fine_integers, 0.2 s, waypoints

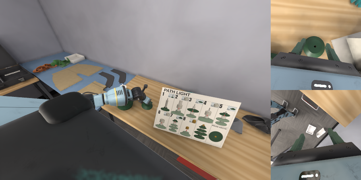R 304 -467 1032, 1 -1 -100, 76 -65 1, 80. L 582 257 866, 61 -13 -79, -20 -98 0, 69. Base. Head 34 41. Camera 95 48 1441, 62 43 -66, 57 -82 0
30352,-46718,103154,28395,13160,23,7985,58172,25661,86617,28918,-2879,10001,6856,0,0,0,6021,7214

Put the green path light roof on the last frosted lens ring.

30288,-46768,103134,28331,13149,221,7985,58641,25475,85417,29065,-2382,10053,6856,11,4,-2,6005,7209
